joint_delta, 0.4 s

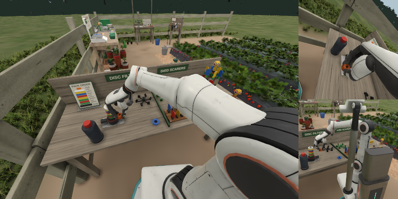R joints -26 -7 116 20 62 -87, 422 312 193, 0 1 -100, 20 98 1, 18, tips 21 45 176, 35 83 178, 9 86 178, -14 61 79, -31 60 72. Torso joints 378. Base. Camera 23 152 671, 74 -4 -68, -6 -100 0

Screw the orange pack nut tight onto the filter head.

R451594349437483663485t506537486i495480492m499482492r500500500l501500500 B500500500
